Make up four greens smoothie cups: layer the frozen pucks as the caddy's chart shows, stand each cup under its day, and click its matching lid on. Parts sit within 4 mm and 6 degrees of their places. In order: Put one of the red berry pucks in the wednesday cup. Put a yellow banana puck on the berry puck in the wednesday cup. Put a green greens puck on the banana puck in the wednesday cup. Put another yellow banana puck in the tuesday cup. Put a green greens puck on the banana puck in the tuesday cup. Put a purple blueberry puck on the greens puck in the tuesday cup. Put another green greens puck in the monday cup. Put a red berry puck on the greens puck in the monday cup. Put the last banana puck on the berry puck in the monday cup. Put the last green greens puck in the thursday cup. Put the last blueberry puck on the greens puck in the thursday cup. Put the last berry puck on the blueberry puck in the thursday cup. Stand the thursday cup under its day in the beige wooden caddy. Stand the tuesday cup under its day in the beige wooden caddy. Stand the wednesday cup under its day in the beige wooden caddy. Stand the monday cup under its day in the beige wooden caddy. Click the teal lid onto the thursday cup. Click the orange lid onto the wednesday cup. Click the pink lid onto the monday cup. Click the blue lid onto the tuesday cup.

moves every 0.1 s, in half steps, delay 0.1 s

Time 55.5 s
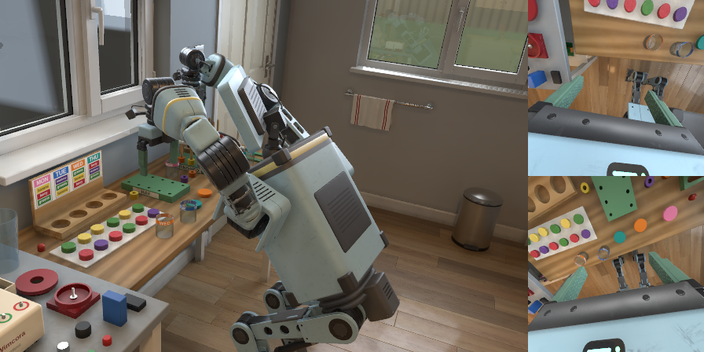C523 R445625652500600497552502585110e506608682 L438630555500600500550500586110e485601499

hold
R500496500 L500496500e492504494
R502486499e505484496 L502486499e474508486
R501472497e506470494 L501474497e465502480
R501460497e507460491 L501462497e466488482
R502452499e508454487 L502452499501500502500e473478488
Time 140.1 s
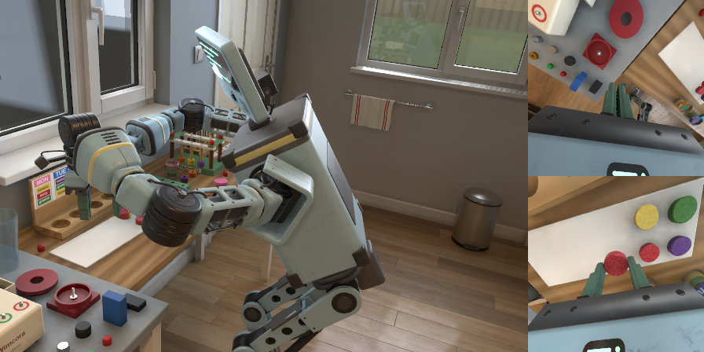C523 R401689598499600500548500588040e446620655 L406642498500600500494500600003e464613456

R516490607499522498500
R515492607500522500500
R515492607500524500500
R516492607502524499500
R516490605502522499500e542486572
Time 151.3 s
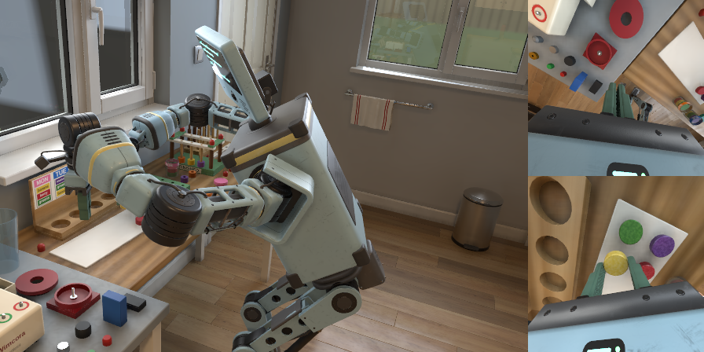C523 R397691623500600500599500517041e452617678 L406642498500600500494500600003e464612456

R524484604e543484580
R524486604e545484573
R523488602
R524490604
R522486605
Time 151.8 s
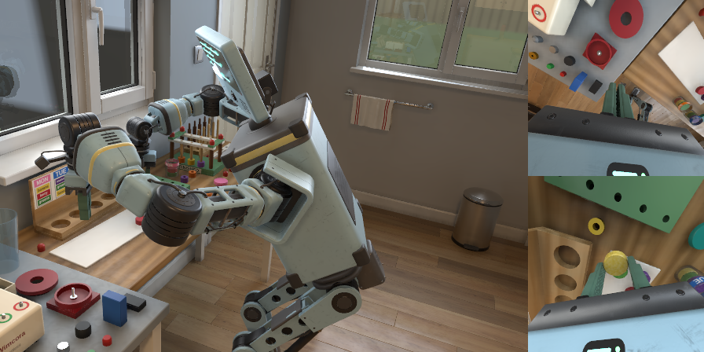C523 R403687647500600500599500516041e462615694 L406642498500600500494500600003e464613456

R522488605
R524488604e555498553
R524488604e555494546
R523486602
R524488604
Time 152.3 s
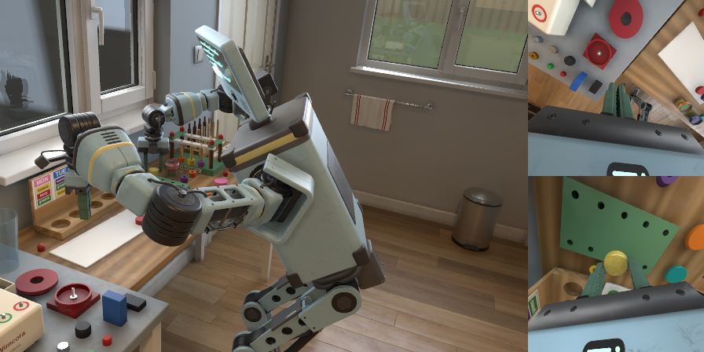C523 R409684675500600500599500517041e477615710 L406642498500600500494500600003e464612456

R522488605
R522492605
R523494600
R522496592
R517500577e528502513
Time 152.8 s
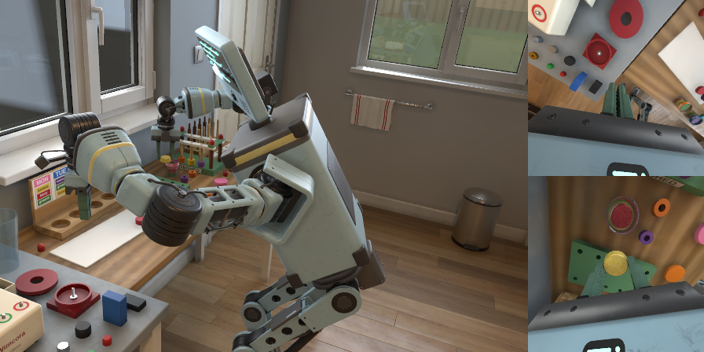C523 R415681703500600500599500517041e490617719 L406642498500600500494500600003e464613456

R512504559
R507502538
R505502521
R502502512
R502500506
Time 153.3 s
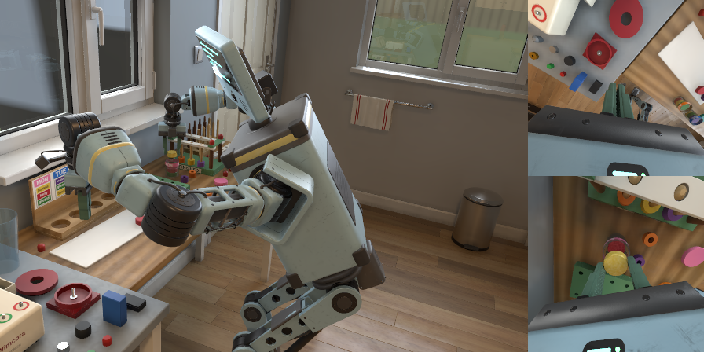C523 R418682717500600500599500517041e495618722 L406642498500600500494500600003e464613456

R501500502
hold
hold
R500512500
R500526500
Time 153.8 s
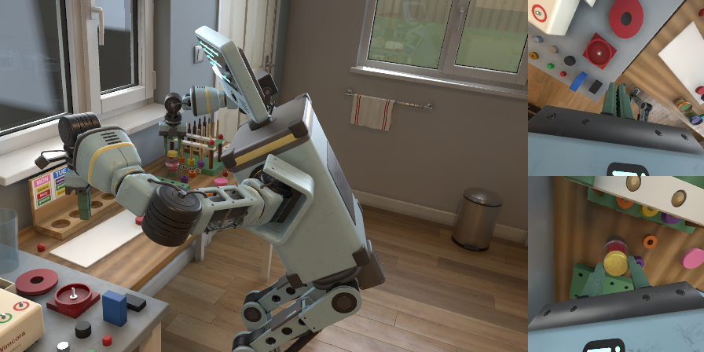C523 R419683718500600500599500516041e495619722 L406642498500600500494500600003e464613456

R500530500
R500526500
R500518500
R500512500500500500510
R500506500500500500505
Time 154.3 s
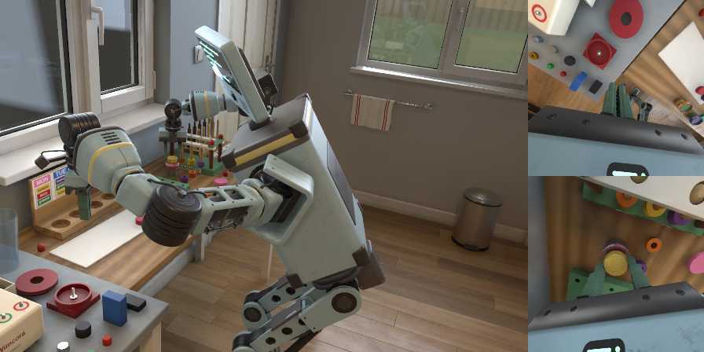C523 R418688718500600500599500516041e495621722 L406642498500600500494500600003e464613456

hold
hold
R502498499500500500461
hold
R500500500
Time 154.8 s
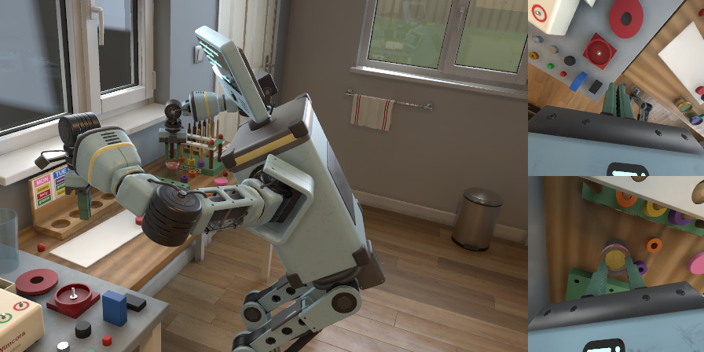C523 R419689718500600500599500516024e495621722 L406642498500600500494500600003e464613456

hold
hold
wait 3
R497486486
R496474470500498500500
R491474446500496500500
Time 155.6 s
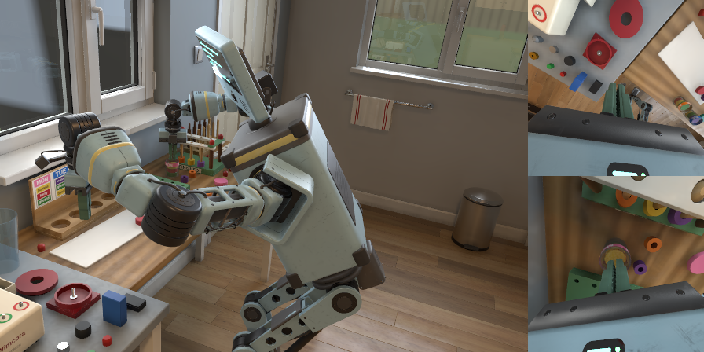C523 R419688717500600500599500516004e495621722 L406642498500600500494500600003e464613456

R486482424500494500540e478480486
R482492407500492500540
R483502398500490500540
R484512393500490500533
R484514393500490500500
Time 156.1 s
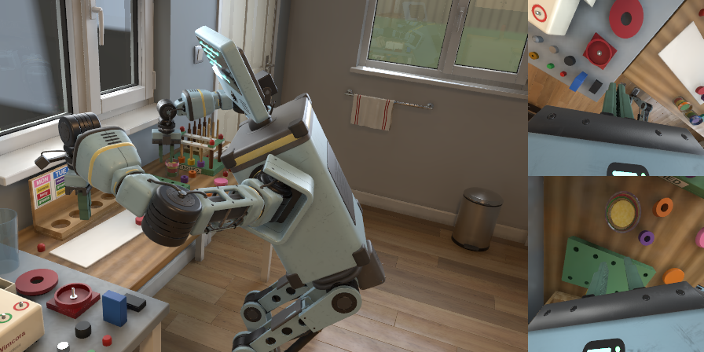C523 R415684696500600500597500523036e488617718 L406642498500600500494500600003e464613456

R484514393500492500500e447494464
R482512394498492501500e445490458
R483514392498490501500
R484514393500490500500
R482514394500490500500
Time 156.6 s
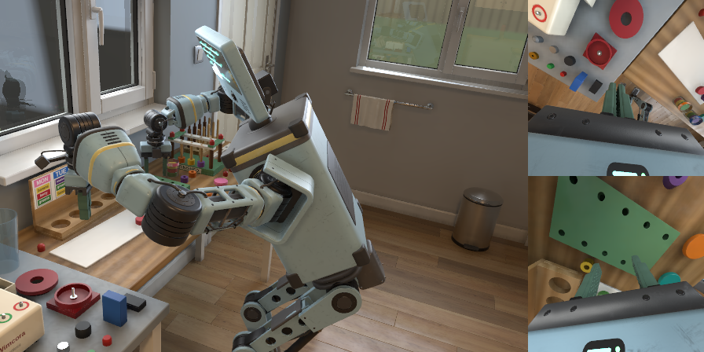C523 R411688667500600500595500531055e474616708 L406642498500600500494500600003e464612456

R482512396500492500500
R483514398500492500500e448500436
R484512406498492501500e452500436
R487510422498492501500
R491506439
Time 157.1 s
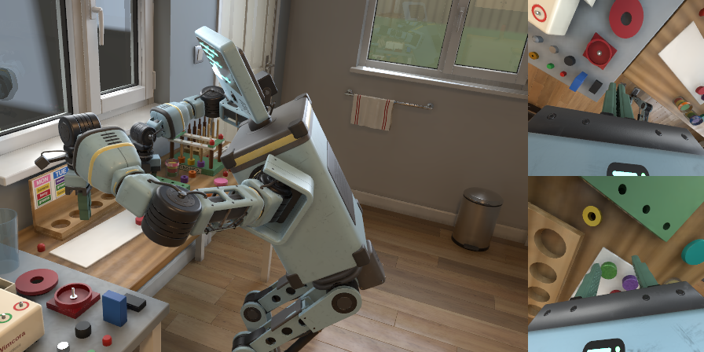C523 R406692640500600501592500538055e460616692 L406642498500600500494500600003e464613456

R495506462500496500500
R496502476
R498502488
hold
hold
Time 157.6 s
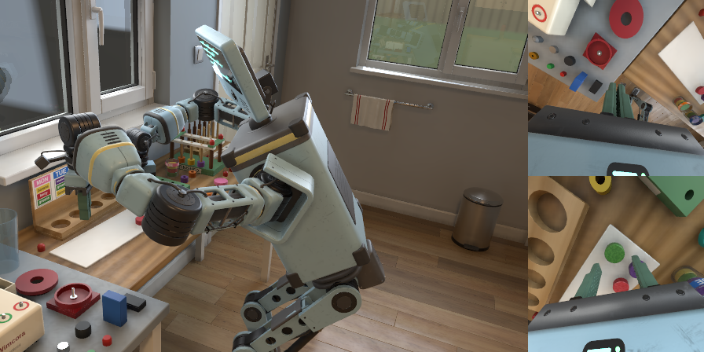C523 R405693630500600500591500541055e455617685 L406642498500600500494500600003e464612456

R500500500
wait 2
R497518503
R496536506
R496544506
R497538503
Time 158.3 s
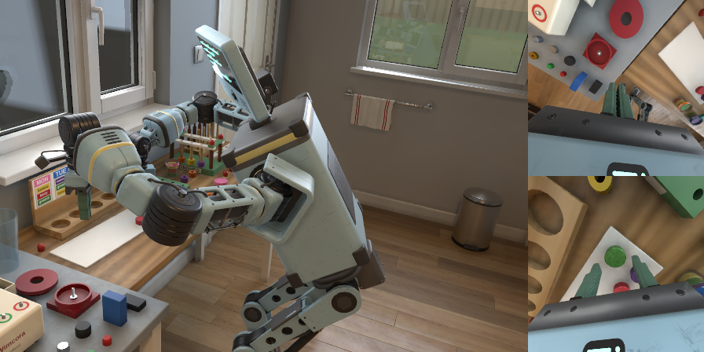C523 R404698631500600500591500541055e455620684 L406642498500600500494500600003e464612456

R499526503
R500516500
hold
R500502500
R500500500500500500482
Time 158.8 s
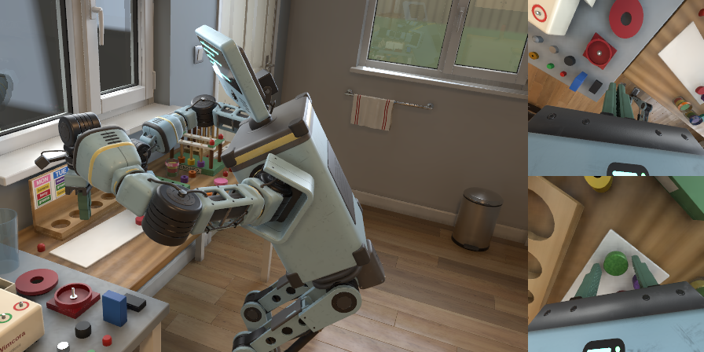C523 R404703631500600500591500541055e454623684 L406642498500600500494500600003e464612456

hold
hold
hold
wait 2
R500482500
R500462500
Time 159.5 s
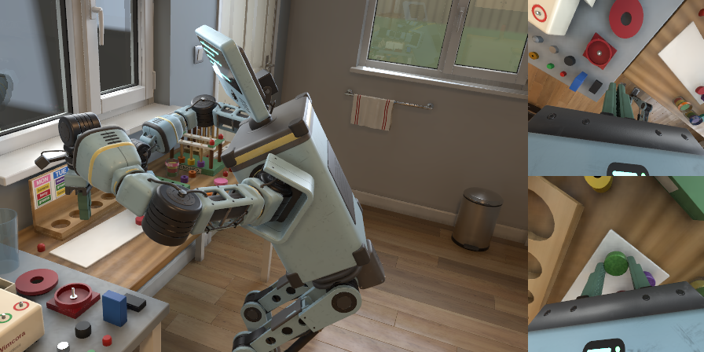C523 R404703631500600500591500541041e454623684 L406642498500600500494500600003e464612456

R500444500e506466504
R500438500e507462502 L500500500
R500448500
R500464500
R501484502
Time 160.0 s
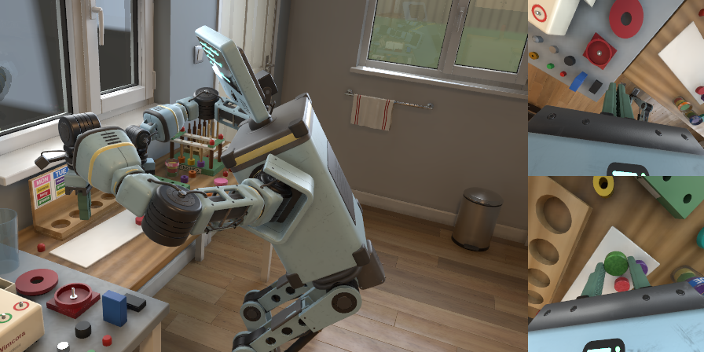C523 R404689631500600500591500541041e456615685 L406642498500600500494500600003e464612456

hold
hold
hold
B498499495
B492496482
B485492464
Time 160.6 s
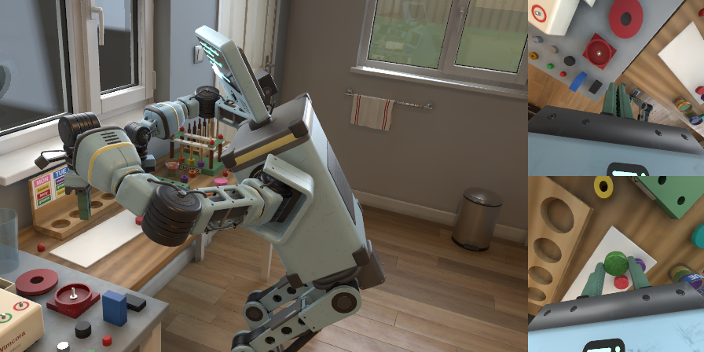C523 R405688632500600500591500540041e459615687 L405642499500600500495500600003e463612458

B478489448
B474487439
B473487438
B476489444
B482492457
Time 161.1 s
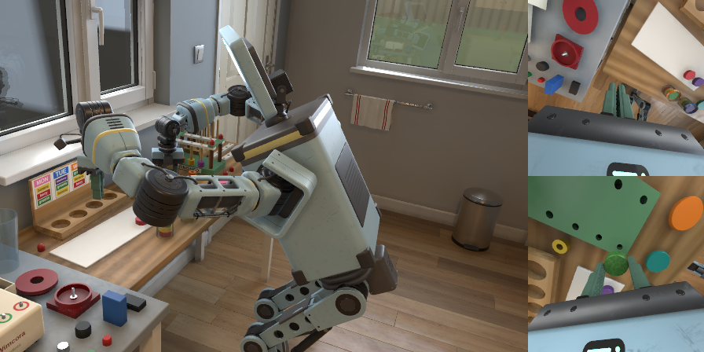C523 R431688663500600500598500521041e497615706 L406642532500600500515500599003e452612480

B490495475
hold
hold
hold
R500500500
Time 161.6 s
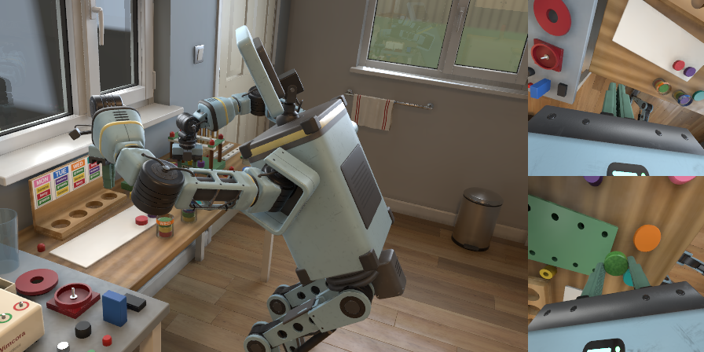C523 R440688670500600500599500515041e505615708 L406642542500600500522500598003e451612485

hold
hold
hold
R507492514
R520482531
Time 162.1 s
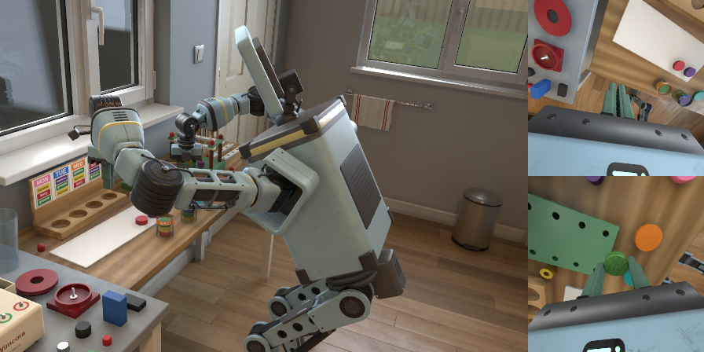C523 R440688670500600500599500515041e505615708 L406642542500600500522500598003e451612485

R531472551
R537466563
R544460576
R548456583
R550454586e573482540
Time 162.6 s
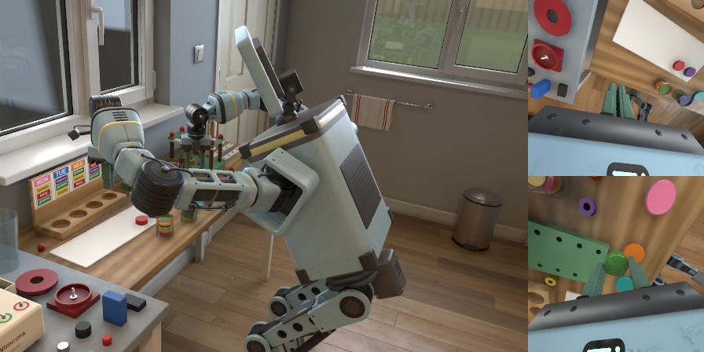C523 R450679687500600500599500515041e521612720 L406642542500600500522500598003e451612485

R549454585e571484534
R551454584e570490530
R550456586e569494527
R550458586e567496523
R550460588
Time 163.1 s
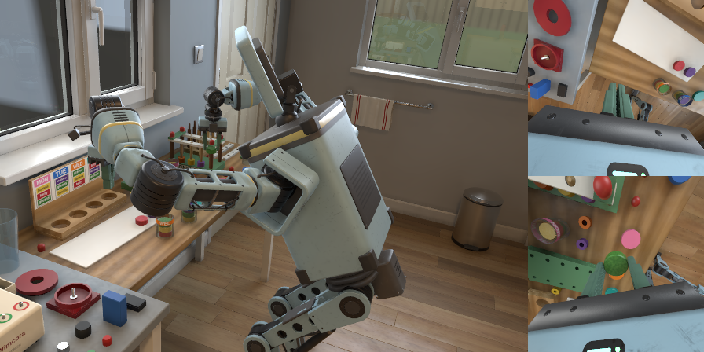C523 R463667710499600500599501515041e540609728 L406642542500600500522500598003e451613485

R553472590
R554488591
R554506591
R553522590e551522512
R551534590e548520509
